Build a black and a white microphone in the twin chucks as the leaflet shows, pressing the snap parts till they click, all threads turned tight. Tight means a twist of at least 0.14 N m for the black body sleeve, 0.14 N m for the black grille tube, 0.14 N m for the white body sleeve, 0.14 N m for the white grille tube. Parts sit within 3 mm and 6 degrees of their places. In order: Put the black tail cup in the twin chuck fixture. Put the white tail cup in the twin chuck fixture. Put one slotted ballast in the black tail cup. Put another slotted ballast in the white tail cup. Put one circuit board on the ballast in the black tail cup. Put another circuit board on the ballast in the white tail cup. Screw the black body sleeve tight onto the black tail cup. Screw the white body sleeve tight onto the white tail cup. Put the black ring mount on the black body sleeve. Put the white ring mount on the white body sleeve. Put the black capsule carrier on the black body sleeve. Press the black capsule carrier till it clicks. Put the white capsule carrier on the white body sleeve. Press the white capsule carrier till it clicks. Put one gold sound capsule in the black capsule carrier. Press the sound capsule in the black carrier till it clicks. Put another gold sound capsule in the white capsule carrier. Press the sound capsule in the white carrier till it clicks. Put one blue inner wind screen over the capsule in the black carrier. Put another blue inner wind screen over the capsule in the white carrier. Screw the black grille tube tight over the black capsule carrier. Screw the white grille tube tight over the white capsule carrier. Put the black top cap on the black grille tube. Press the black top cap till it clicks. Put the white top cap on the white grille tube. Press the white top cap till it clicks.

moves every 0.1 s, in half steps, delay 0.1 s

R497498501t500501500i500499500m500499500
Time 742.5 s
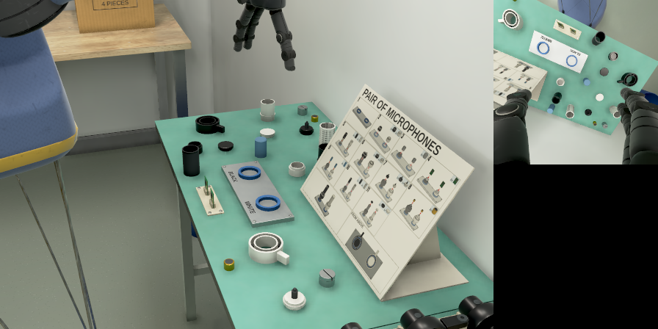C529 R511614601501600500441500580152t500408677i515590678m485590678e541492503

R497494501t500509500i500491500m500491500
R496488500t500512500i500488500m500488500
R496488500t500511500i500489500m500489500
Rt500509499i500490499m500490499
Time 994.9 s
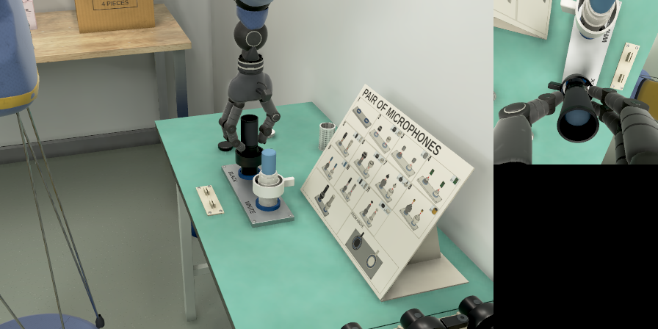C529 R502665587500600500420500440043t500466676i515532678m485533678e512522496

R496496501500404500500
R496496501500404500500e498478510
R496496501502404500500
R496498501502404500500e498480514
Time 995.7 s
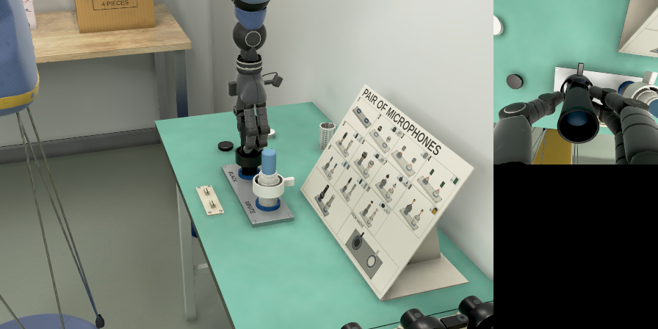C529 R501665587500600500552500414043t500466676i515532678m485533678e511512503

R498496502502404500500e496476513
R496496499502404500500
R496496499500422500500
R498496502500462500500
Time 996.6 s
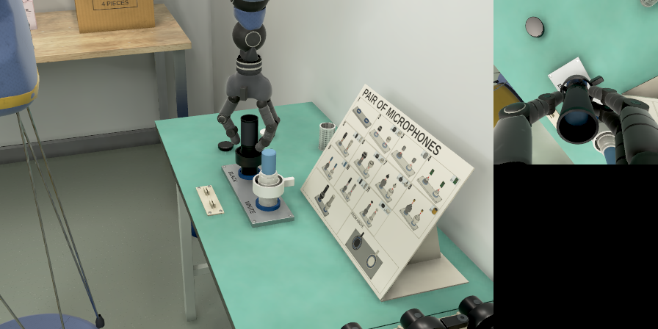C529 R501665587500600500595500470043t500466676i515532678m485533678e510506506

Ri500495500m500494500
Rt500501500i500499500m500499500
Ri500498499m500498499
Ri500499499
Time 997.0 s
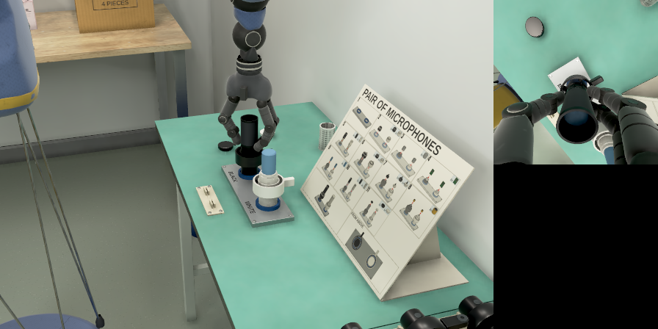C529 R501665587500600500595500470036t500470677i515529678m485529678e510508505

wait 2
R498496500500514500500e505528474
R498496502500542500500e510572445
R498498500500566500500e511598439
R498500500498578500500e508578457
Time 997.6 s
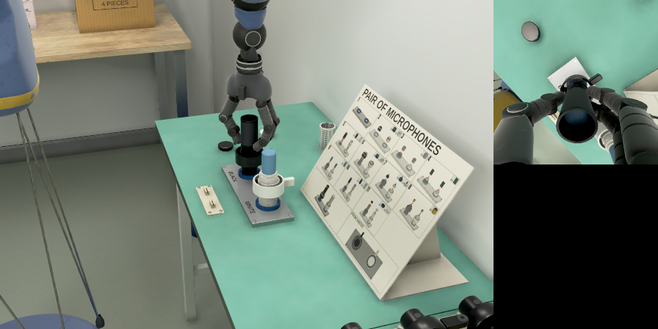C529 R501665587500600500590500457036t500470677i515529678m485529678e511514500

R498500502498582500500
R499500504498588500500
R499498504498594500500e501522486
R498498502498596500500i500499500
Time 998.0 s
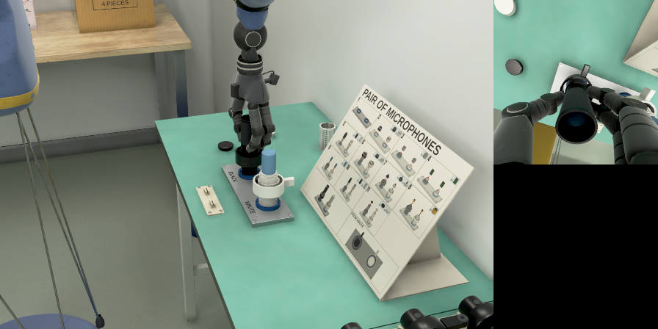C529 R501665587499600500539500408036t500469677i515528678m485528678e512527493

R500496502498598498500
R500498500498598500500e501524486
R498498500500596500500
R500498500500596500500e499516486
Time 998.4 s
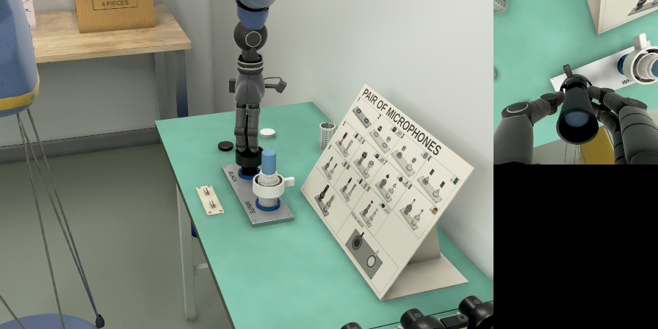C529 R502665587499600500467500405036t500469677i515528678m485528678e512532490

R500498500498594500500
R498498500498594500500
R498498500498592500500e499512492
R498498500498590500500e500498500
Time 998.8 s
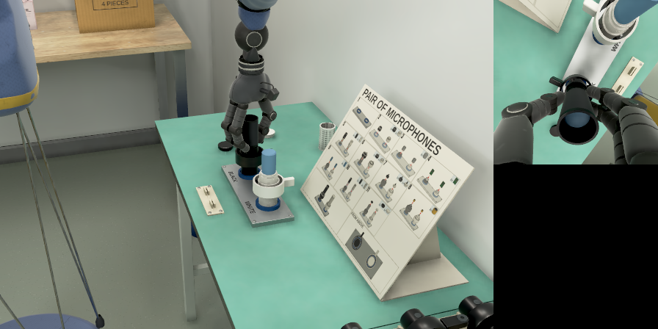C529 R502665587499600500413500450036t500469677i515528678m485529678e512535489

R498498502498588498500
R498496500500588498500
R498498498500590500500e497520483
R496498499500592500500
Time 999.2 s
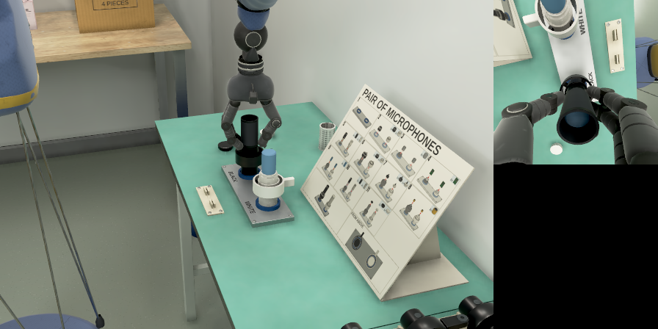C529 R502665586500600500401500515036t500470677i515528678m485529678e512537488

R498496502498594500500
R498496500498594502500e499516494
R496498499500594500500
R496500499500594500500
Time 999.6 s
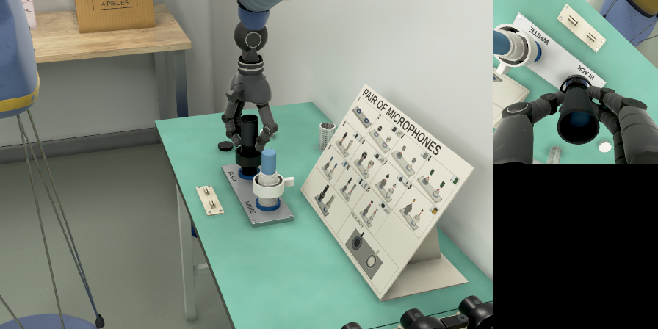C529 R502665586500600500436500577037t500470677i515529678m485529678e511540486

R496500499498594500500e499518494
R496498501498594500500
R496498501498594500500
R496498499500594500500e497516491
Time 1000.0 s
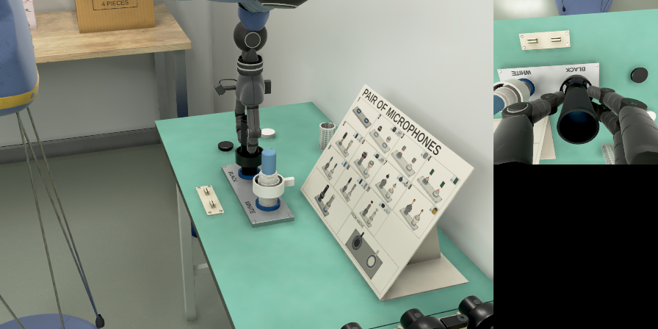C529 R501666586500600500502500600036t500470677i515529678m485529678e511545485

R496496501500590500500e499502496
R494498501500576500500e503480505
R496498501500560500500
R498496502500542500500
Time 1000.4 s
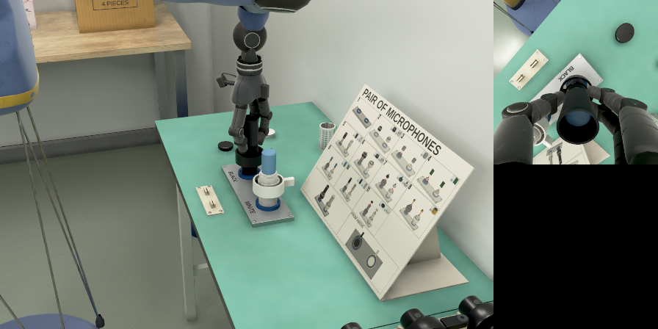C529 R501665586500600500559500580036t500470677i515529678m485529678e511542486

R496498501500526500500
R496498501498512500500
Re500494502
R498496502500500500500
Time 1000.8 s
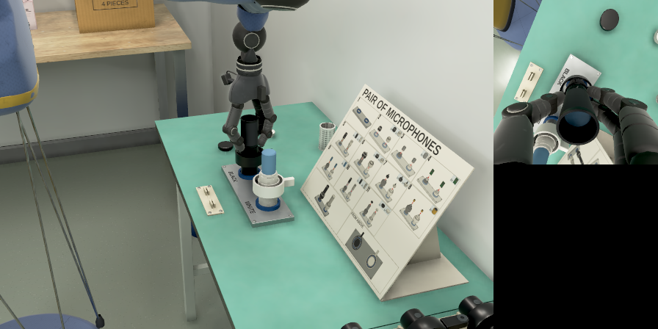C529 R501666586500600500573500569036t500470677i515529678m485529678e511543486

R498496500
Rm500498500
Ri500499500m500499500
Rt500499500i500501500m500501500
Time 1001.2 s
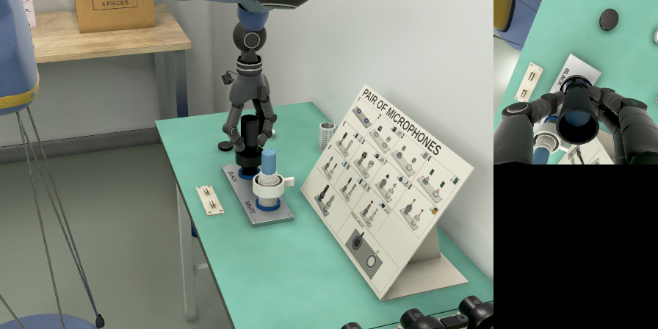C529 R501665586500600500572500569038t500470677i515529678m485530678e511543486

Rt500497500i500503500m500502500
Ri500503500m500503500
hold
Rt500499500
hold
R498498502500492500500
R498498502500456500500e502490500
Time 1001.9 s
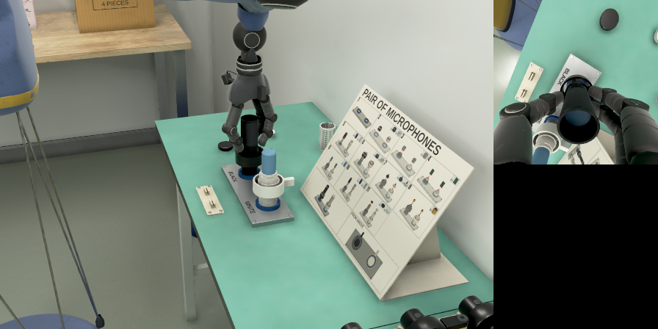C529 R501665586500600500572500570043t500467677i515532678m485532679e511543486

R498496502500422500500
R498496502500408498500e500484502
R498498500502404500500
R500496500500404500500e500486498
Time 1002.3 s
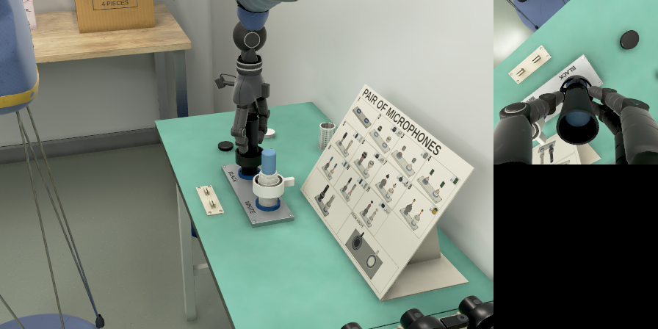C529 R501666586500600500522500598043t500467677i515532678m485532679e511539487

R502492502500406500500
R500496502500406500500e501482506
R498500502500406500500
R498496502502404500500e499482504
